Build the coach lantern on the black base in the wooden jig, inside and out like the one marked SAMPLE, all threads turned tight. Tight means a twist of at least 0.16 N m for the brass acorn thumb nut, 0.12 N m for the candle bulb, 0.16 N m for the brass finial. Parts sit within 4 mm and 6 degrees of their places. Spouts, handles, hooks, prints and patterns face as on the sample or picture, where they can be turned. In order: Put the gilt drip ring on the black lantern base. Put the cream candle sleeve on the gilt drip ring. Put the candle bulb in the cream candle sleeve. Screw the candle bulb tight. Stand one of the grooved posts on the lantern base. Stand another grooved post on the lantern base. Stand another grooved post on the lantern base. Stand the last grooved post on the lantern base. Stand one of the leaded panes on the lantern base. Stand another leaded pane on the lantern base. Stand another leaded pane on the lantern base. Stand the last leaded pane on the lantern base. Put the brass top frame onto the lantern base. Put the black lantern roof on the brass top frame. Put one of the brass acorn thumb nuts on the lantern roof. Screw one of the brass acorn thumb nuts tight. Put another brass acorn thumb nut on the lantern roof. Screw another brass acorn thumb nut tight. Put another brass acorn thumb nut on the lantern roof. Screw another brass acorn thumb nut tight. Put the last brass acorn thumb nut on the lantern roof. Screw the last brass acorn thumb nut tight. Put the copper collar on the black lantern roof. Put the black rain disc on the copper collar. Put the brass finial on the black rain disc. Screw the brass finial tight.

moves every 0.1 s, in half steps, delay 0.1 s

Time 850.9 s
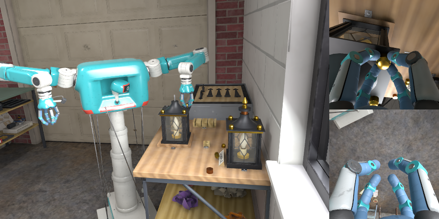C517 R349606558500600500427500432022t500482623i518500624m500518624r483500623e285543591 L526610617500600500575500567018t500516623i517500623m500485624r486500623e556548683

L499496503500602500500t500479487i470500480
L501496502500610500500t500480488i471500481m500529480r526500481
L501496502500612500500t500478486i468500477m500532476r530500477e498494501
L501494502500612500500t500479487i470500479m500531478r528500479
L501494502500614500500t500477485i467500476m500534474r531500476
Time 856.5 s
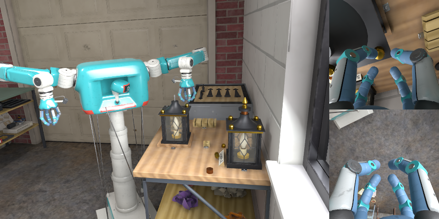C517 R352606556500600500430500429022t500482623i518500624m500518624r483500623e287543586 L527603621500600500479500598033t500523623i523500623m500477623r477500623e555548688

L501498502 B501503544
R503498497 B501503552
B501504558
B501506563
B501507567
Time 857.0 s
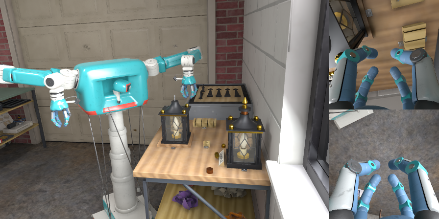C517 R370606547500600500442500418022t500482623i518500624m500518624r483500623e301544565 L531603641501600500463500593033t500523623i523500623m500477623r477500623e548547712

B501509572
L500498502 B501510574
R500498500 B501512575
B501514577
R502498500 L502498500 B501516578
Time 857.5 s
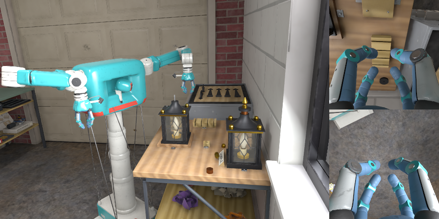C517 R403606538500600500467500406022t500482623i518500624m500518624r483500623e331544538 L532603672500600500439500579033t500523623i523500623m500477623r477500623e529547745

B501518579
B500520578
B500523575
B500525574
B499528575
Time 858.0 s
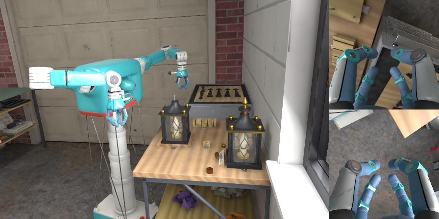C517 R441606539500600500497500400022t500482623i518500624m500518624r483500623e374544516 L524603706500600500418500557033t500523623i523500623m500477623r477500623e499547774

R501498503 B499530569
B499532565
B499535559
B498537551
R499498499 B498539547
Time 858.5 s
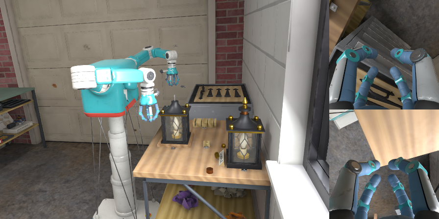C517 R477606551500600500526500404022t500482623i518500624m500518624r483500623e419544509 L507603734500600500405500530033t500523623i523500623m500477623r477500623e463547792

B498540554
B500542555
B501544549
B503544541
L500498497 B505545533
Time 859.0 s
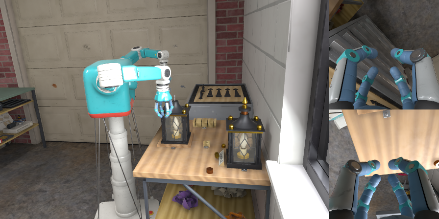C517 R494606562500600500542500409022t500482623i518500624m500518624r483500623e444544511 L493603748500600500401500514033t500523623i523500623m500477623r477500623e440547797

B506546522
R501498502 L504500502 B506547500
hold
hold
hold
